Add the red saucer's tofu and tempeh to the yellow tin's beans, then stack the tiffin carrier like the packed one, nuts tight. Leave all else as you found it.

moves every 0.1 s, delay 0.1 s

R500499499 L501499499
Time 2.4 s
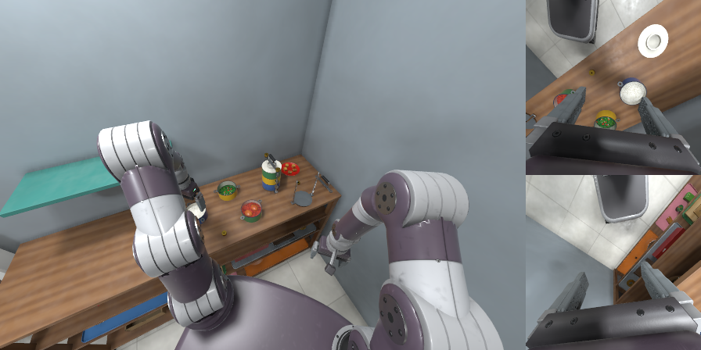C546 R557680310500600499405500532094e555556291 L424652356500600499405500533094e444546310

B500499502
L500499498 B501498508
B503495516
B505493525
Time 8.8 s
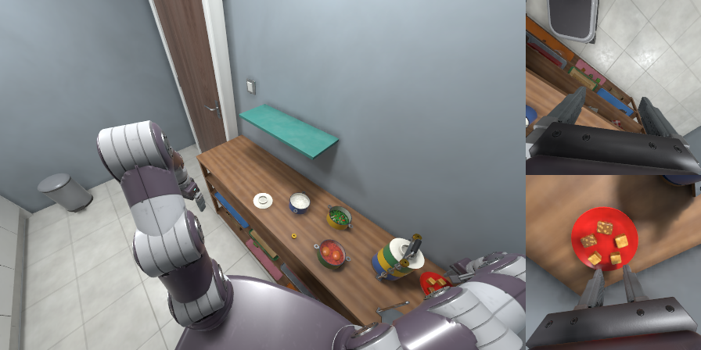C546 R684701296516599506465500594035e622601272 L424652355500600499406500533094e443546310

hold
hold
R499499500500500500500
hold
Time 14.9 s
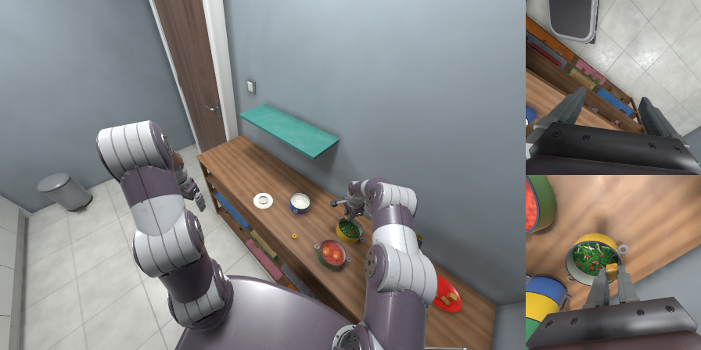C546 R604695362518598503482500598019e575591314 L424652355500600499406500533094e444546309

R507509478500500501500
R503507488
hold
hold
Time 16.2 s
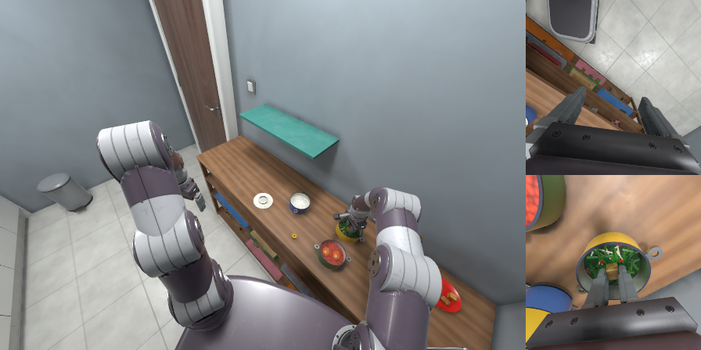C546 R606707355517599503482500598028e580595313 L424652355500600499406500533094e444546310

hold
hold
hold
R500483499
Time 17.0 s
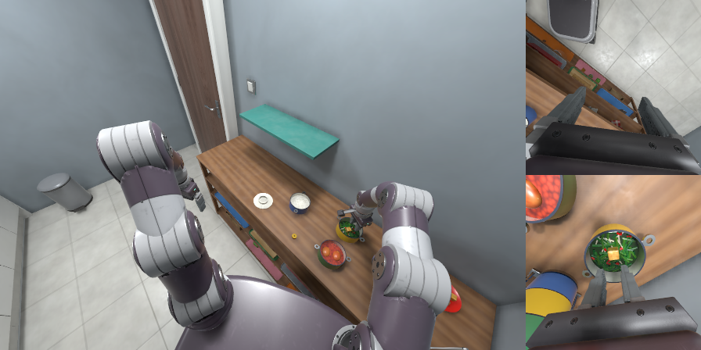C546 R610695353518598503481500598030e580587310 L424652355500600499406500533094e444546310

R539460481500496495500
R541461480501496495500
R540460480501496495500
R539459480501495495500
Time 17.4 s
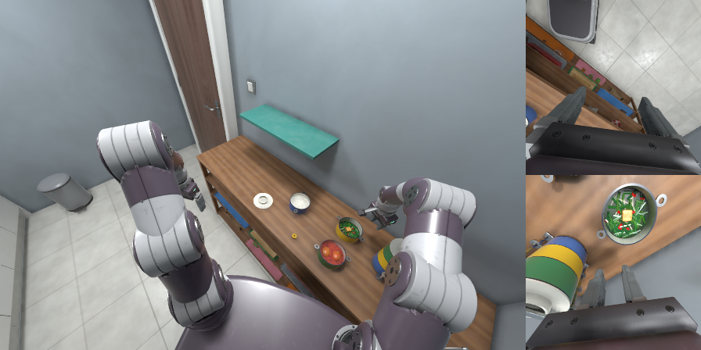C546 R625678346524597506475501597031e584575301 L424652355500600499405500533094e444546310

R539459480502495496503
R539461479502495497500
R539464476502495498500
R540471472501494499500
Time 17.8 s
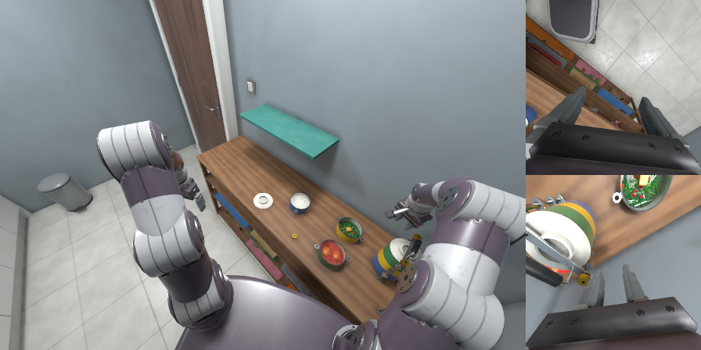C546 R641662338528595510468499595034e589565291 L424652355500600499405500533094e444546310

R540480468501494501500
R539495464499494504500
R536511461497494506500
R531526462496494507500
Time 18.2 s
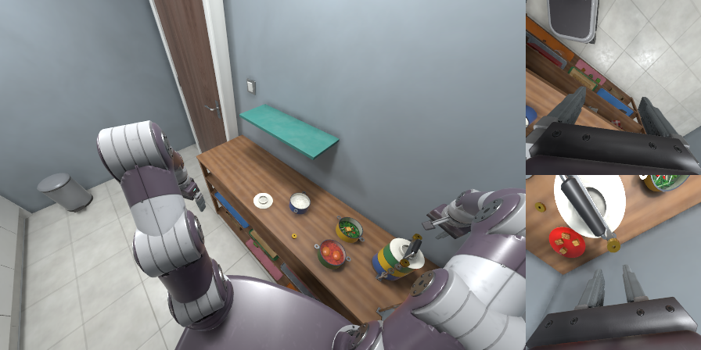C546 R657657324523596513460497592034e596562281 L424652355500600499406500533094e444546310

R525535464496495507500
R520542467495496507500
R517545469495497507500
R515548473495498506500
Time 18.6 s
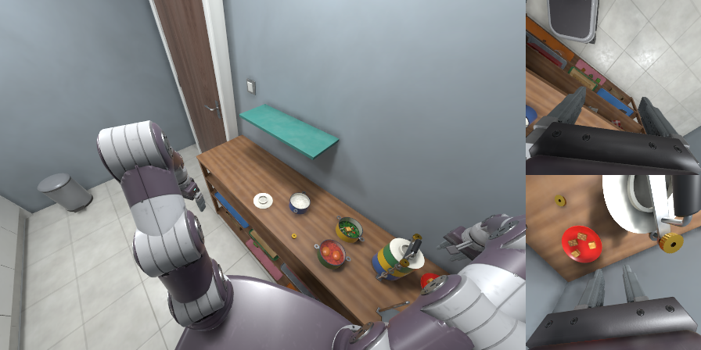C546 R667672310511599508454498589034e608574277 L424652355500600499405500533094e444546310

R513551475495498506500
R510553479495498505500
R508551483496499504500
R505544488497499502500
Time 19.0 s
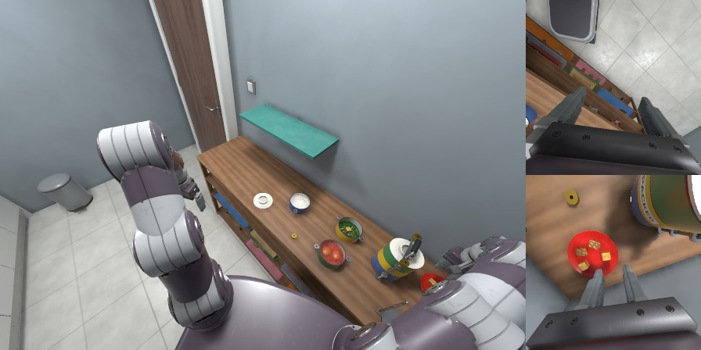C546 R672693300502600502452499588034e618593275 L424652355500600499406500533094e444546310

R502533493498499501500
R500518497
R499506499
hold
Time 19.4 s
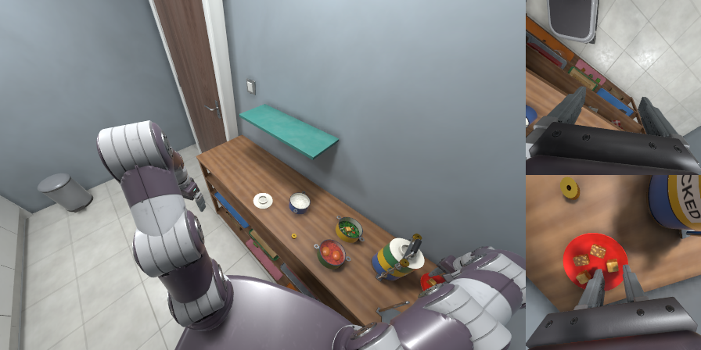C546 R673705298500600500451500587034e622607275 L424652355500600499405500533094e444546310

hold
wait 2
R499499500
R499499501
hold
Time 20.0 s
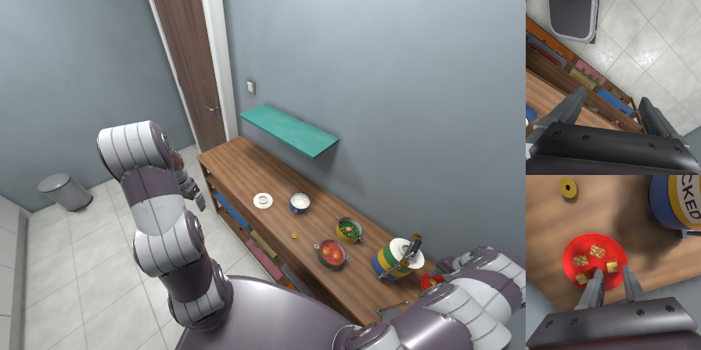C546 R673705298500600500451500587034e622607275 L424652355500600499405500533094e444546310

R499498500
hold
hold
R499509497500501500500
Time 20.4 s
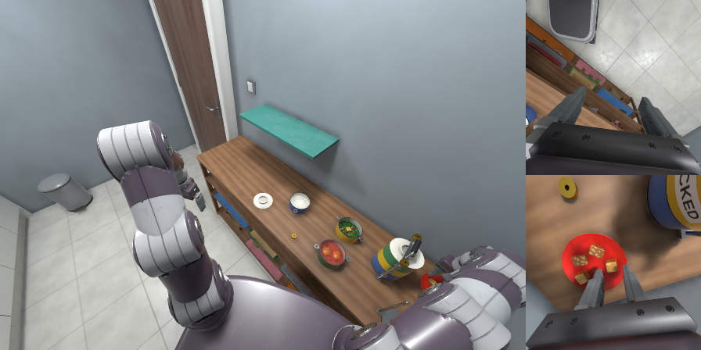C546 R673705298500600500451500587034e622607275 L424652355500600499405500533094e444546310

R500518496500502500500
R500520496
R500514498
R499508499
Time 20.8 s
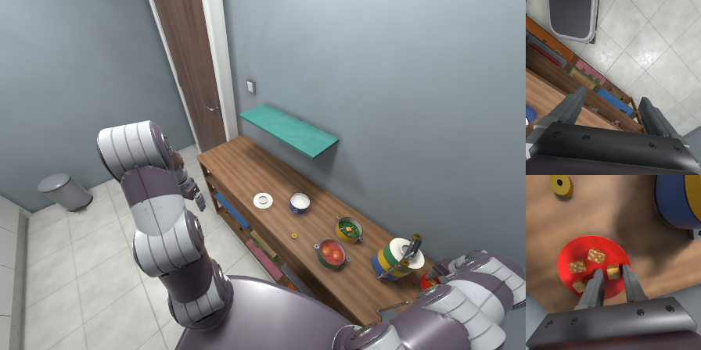C546 R673712297500600500453500588034e622612275 L424652355500600499406500533094e444546310

hold
hold
R499498500501500500487
hold
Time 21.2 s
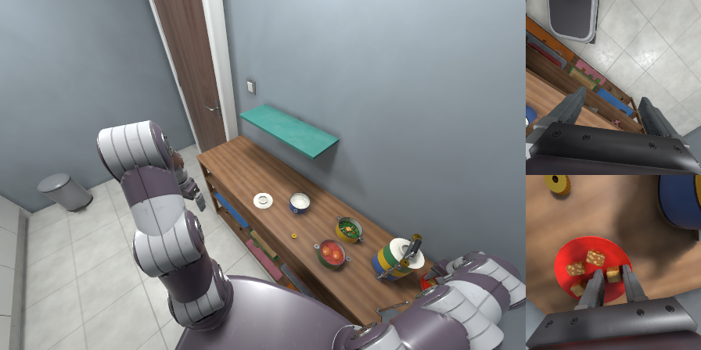C546 R673713297500600500452500588034e622614275 L424652355500600499405500533094e444546310

R500499499500500500500
R500499499500500500497
R499499499
hold
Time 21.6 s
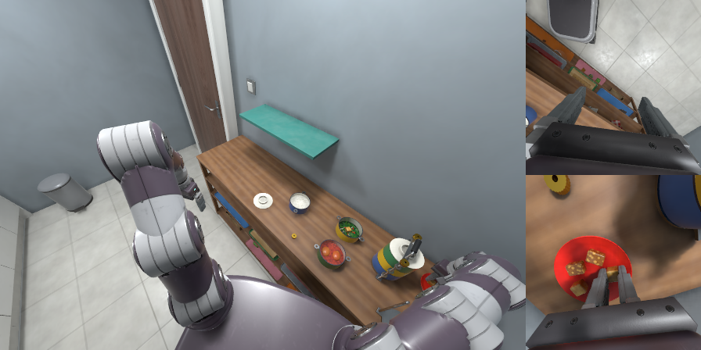C546 R673713297500600500453500588020e622614275 L424652355500600499405500533094e444546310

hold
hold
R498484498
R495468496500499500500
R484459490500497500500
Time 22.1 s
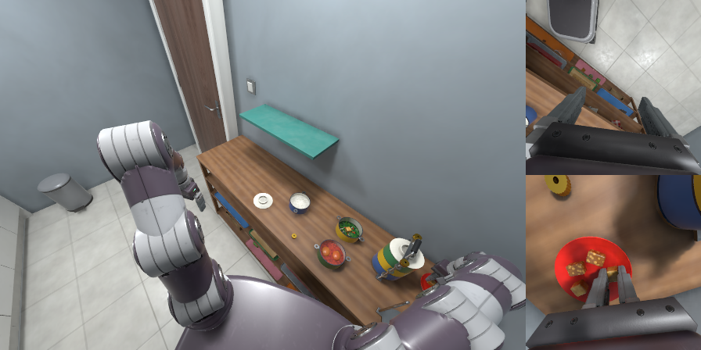C546 R672712297500600500452500588019e622612275 L424652355500600499405500533094e444546310

R471460484500496502500
R462462480499495502500e487440492 Le500501500
R458466479499495502500
R455470480499495501500
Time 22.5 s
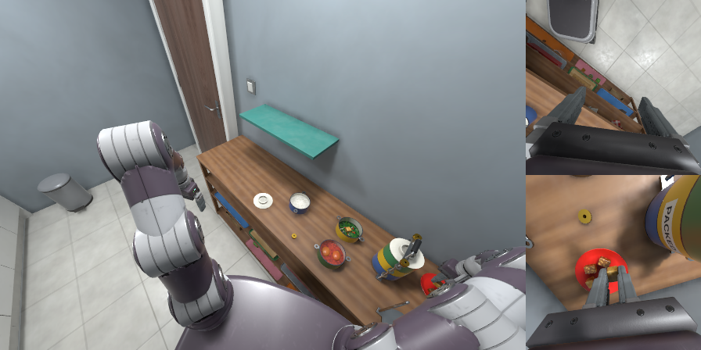C546 R663696292499600500448499585019e618589272 L424652355500600499405500533094e444546310

R454472482498494501500
R452474485498493500500
R450476488498493499500
R448479492497493498500
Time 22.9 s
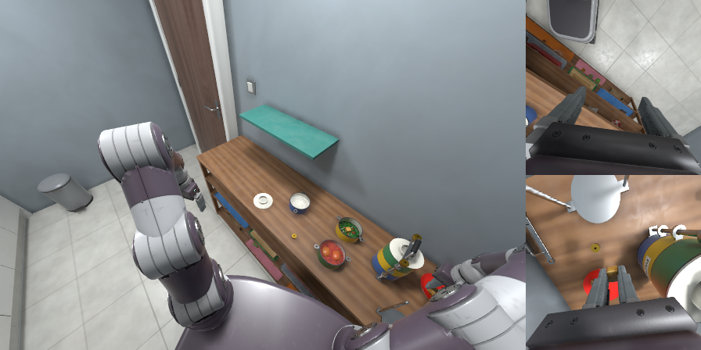C546 R645685285499600499441501581019e608570269 L424652355500600499405500533094e444547310

R447481496496492498500
R448485504496490497500
R449490512496490496500
R452496522495489495500
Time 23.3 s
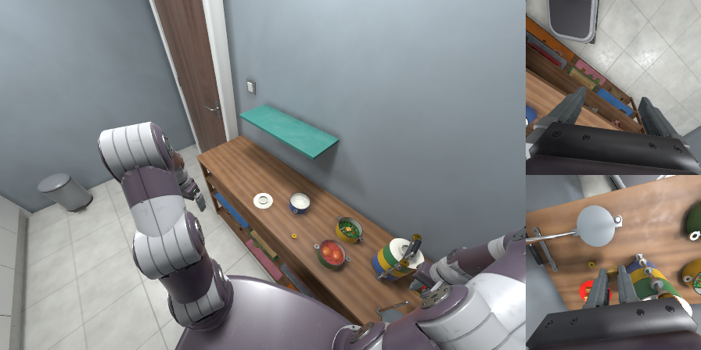C546 R624677284504600494432507573019e594557271 L424652356500600499405500533094e444547310

R457501530495488494500
R465506539495488494500
R472510545496489496500
R479513548497490497500
